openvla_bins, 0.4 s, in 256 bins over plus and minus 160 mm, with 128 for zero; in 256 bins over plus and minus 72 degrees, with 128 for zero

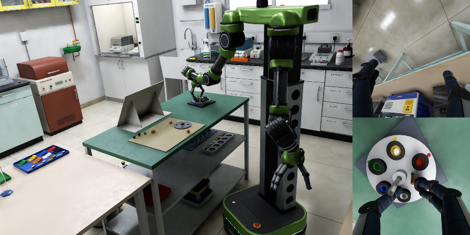R 182 -180 2524, 11 92 38, -97 19 -16, 33, tips 0 -27 146, 12 23 146, -12 23 147. L 452 269 1166, -4 100 2, 98 3 18, 126, tips 0 75 145, 12 -74 147, -12 -74 147. Base. Camera 848, -9 -92 -37

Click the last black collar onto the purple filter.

126 116 124 128 128 128 61 128 132 128 128 120 127 128 120 127 128 127 129 128 128 128 255 128 128 128 128 128 128 128 128 128 128 128 128
